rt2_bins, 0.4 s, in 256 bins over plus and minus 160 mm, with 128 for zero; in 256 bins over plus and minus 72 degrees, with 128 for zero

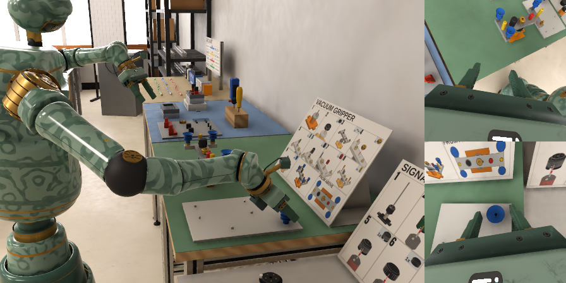R 661 -400 44, 67 7 -74, 9 -100 -1, 60. L 424 258 238, 44 -46 -77, -72 -70 1, 64. Base. Camera 151 -1218 555, 32 89 -32, 94 -34 0

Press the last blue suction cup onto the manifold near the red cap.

0 128 128 127 128 128 128 208 128 128 128 128 128 128 107 128 128 128
